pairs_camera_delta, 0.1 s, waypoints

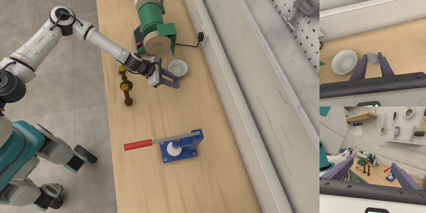R -463 240 341, 58 -70 42, 80 58 -13, 128. L 82 -120 986, 74 24 63, 7 90 -43, 36. Camera 916, 2 -42 -91

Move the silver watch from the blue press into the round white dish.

R: position x=+0 y=+0 z=+0 | L: position x=+0 y=-45 z=+21 rotation rx=+0.6 ry=-3.5 rz=-8.3 grip=-10
